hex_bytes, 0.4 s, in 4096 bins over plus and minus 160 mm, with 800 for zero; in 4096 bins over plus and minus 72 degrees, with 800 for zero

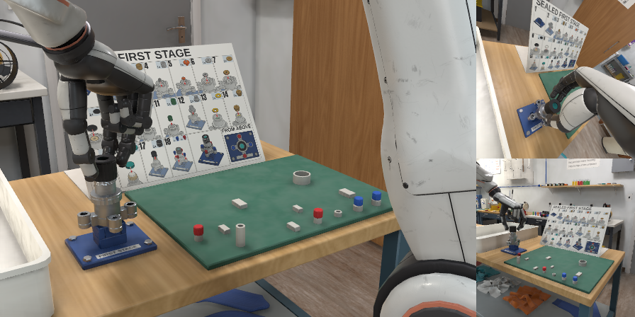R -206 257 749, 1 100 0, 32 0 95, 45, tips 21 33 177, 34 100 178, 9 99 178, -14 58 86, -31 57 77. Base. Camera 406, 0 32 95, 100 0 0

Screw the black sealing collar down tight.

7F37F17FA8047FB441A988008008008008008008008008008037FC81F8057F183A800800800
